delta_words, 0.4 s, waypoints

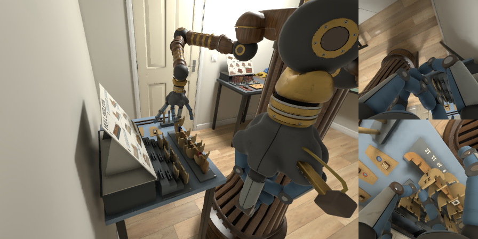R -8 501 897, -9 100 -2, 40 2 -91, 0, tips 0 -9 178, 115 0 177, 0 10 178, -121 0 175. L 161 288 213, 1 100 0, -73 1 -68, 4, tips 0 16 165, -25 0 113, -1 -7 177, 15 0 151. Base. Camera 645, 2 49 87, 100 -4 0

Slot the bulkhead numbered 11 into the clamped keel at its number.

R down 12 tipaway 0 open 1t500514491i500500500m500479486r500500500 L right 0 ccw 1 close 1t500501502i499500500m500499499r503500497 B500500500
